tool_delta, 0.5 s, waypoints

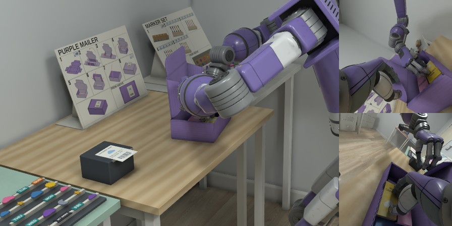R 103 724 1843, -6 100 3, -53 -1 -84, 31, tips 14 23 125, 24 70 126, 6 67 125, -10 40 66. L 16 633 1751, -33 75 57, -25 51 -82, 24, tips 15 -28 124, 23 -65 125, 7 -70 126, -10 -40 66. Base. Camera 1548, -2 36 93, 100 5 0

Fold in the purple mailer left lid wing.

R502498511501500500499t501504499i501505501m500500500r500500500 L490550440485532503499t500501500i500500500m499503499r500500500 B500500500
